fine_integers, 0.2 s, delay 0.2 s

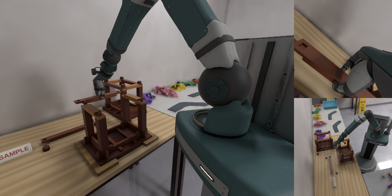R 401 -466 1028, 4 2 -100, 51 -86 0, 15, tips 15 25 124, 15 67 125, 7 44 63. Base. Camera 316 287 1267, -21 -92 -33, -97 22 0
40058,-46599,102804,-30175,-8300,-741,1533,1518,2546,12392,1550,6729,12517,675,4429,6283,0,0,0

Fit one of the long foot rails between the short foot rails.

36216,-42349,105922,-30169,-8227,-642,46,1623,3808,12095,1723,5539,12222,675,4379,6346,4,0,-1
